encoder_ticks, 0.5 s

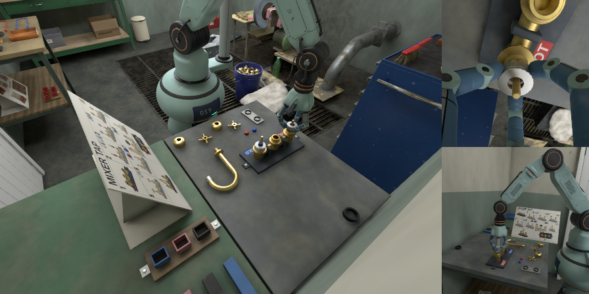R joints -18 30 108 -2 37 -151, 453 146 94, 1 1 -100, -98 18 0, 32, tips 0 -23 146, 20 12 146, -21 12 146. Torso joints 318. Base. Camera 792 -408 600, -57 39 -72, 57 82 0
1848,2388,3282,2029,2471,333,32,0,-23,146,20,12,146,-21,12,146,318,0,0,2048

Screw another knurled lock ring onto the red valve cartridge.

1852,2407,3279,2027,2460,332,17,0,-10,140,3,3,138,-4,2,138,318,0,0,2048
